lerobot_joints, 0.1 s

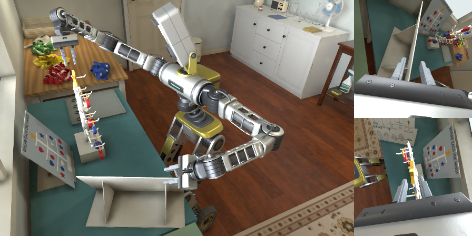R joints 121 45 -81 52 -65 116 -55, 487 -321 517, 10 41 -91, 97 -23 0, 30. L joints 82 89 -79 95 -42 68 152, 432 357 299, 33 -72 -61, -54 -67 51, 36. Torso joints 377. Base. Camera 833 878 1026, -52 -62 -58, -78 63 2
{"right_j1.pos": 121.3, "right_j2.pos": 45.2, "right_j3.pos": -81.3, "right_j4.pos": 52.1, "right_j5.pos": -65.2, "right_j6.pos": 115.9, "right_j7.pos": -54.5, "right_grip.pos": 27, "left_j1.pos": 82.1, "left_j2.pos": 88.7, "left_j3.pos": -79.2, "left_j4.pos": 95.1, "left_j5.pos": -42.5, "left_j6.pos": 68.2, "left_j7.pos": 151.7, "left_grip.pos": 33, "t1.pos": 377.1, "forward.pos": 0.0, "left.pos": 0.0, "turn_left.pos": 0.0}

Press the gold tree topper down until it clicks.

{"right_j1.pos": 121.2, "right_j2.pos": 45.3, "right_j3.pos": -81.2, "right_j4.pos": 52.4, "right_j5.pos": -65.2, "right_j6.pos": 115.6, "right_j7.pos": -54.3, "right_grip.pos": 27, "left_j1.pos": 82.1, "left_j2.pos": 88.7, "left_j3.pos": -79.2, "left_j4.pos": 95.1, "left_j5.pos": -42.4, "left_j6.pos": 68.2, "left_j7.pos": 151.7, "left_grip.pos": 33, "t1.pos": 377.1, "forward.pos": 0.1, "left.pos": -0.1, "turn_left.pos": 0.0}
